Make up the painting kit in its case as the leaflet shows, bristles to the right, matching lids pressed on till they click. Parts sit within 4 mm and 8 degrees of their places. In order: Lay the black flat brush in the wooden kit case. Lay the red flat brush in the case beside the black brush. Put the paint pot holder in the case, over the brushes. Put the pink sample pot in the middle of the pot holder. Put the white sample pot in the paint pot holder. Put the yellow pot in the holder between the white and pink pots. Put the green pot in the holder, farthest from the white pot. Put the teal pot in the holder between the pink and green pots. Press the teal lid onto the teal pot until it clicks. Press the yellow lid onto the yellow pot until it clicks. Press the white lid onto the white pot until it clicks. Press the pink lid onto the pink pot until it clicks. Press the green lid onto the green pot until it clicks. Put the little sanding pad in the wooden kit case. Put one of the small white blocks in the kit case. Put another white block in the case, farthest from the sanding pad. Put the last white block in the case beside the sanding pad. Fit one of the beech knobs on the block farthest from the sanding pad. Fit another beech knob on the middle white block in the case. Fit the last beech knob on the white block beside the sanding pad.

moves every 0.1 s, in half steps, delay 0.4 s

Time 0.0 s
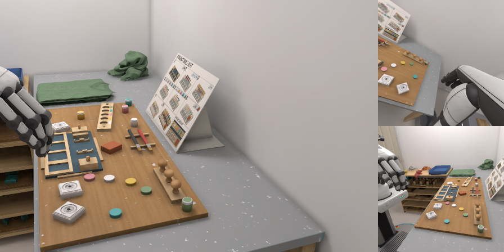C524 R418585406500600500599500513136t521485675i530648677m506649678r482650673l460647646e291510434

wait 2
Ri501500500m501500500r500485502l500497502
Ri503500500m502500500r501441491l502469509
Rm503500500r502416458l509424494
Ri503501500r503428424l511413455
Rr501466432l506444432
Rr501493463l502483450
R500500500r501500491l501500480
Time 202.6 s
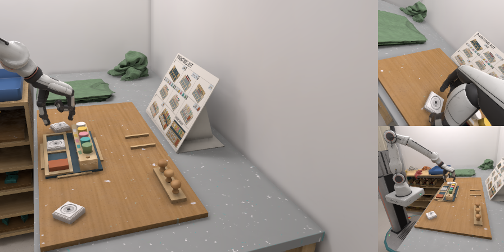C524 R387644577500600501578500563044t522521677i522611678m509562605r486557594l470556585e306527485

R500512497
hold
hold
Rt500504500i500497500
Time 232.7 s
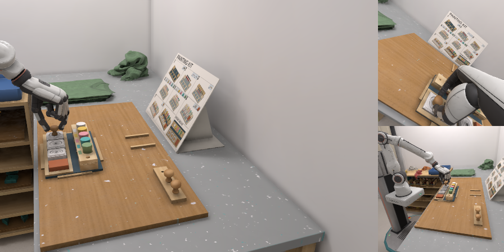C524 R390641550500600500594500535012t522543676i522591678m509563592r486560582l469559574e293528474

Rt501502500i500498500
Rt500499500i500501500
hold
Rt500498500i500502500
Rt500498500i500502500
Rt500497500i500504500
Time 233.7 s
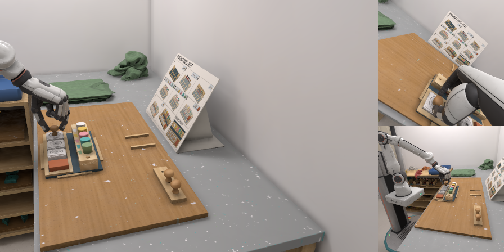C524 R390641551500600500594500535017t522540676i522594678m509563592r486560582l469559574e293527474

R499486499m499500503r500500503l500500502
R499466499r500500503l501500502
R506458480m500500503r500500503l501500502
R518462452t500498500i499501500m500500503r500500503l500500502
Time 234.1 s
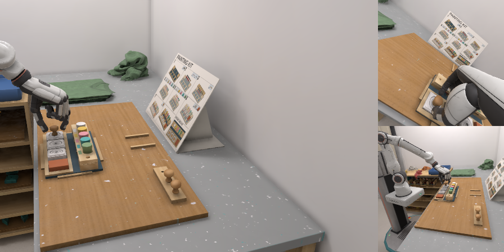C524 R390641551500600500594500535021t522537676i522597678m510562597r486556587l469557578e293527474

R526474427501500499500t499493500i499506500m500500503r500500503l500500502
R529486416t500488500i500511500m500500503r500501502l500500502
R532498410500500497500i500509500m500500503r500501502l501500502
R534504409m500500503l501500502
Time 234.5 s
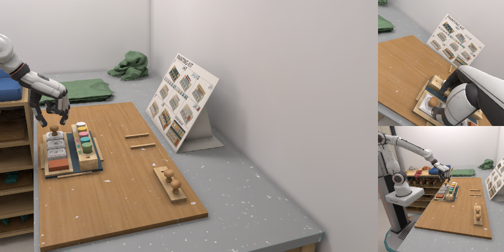C524 R392633546501600501594499535022t522536676i522598678m509562600r486556591l469556581e288529471

R531514414500502497500
R528528420l500499501
R521540438497500497500l500499501
R512542463
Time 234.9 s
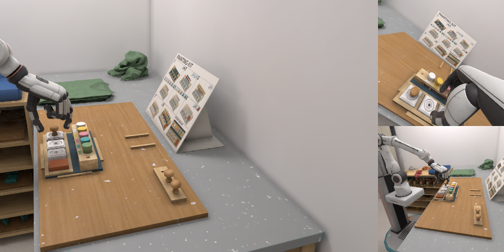C524 R399632527502600502594497535039t521525676i522608678m509562604r486557593l470556583e280530473

R504532485
R500516494
hold
hold
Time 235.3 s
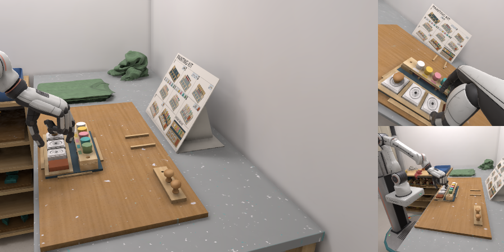C524 R404639514503600502594496535039t522524676i522608678m509562605r486557594l470555584e283529478

R501500499
R501510499
R500518500
R499522499
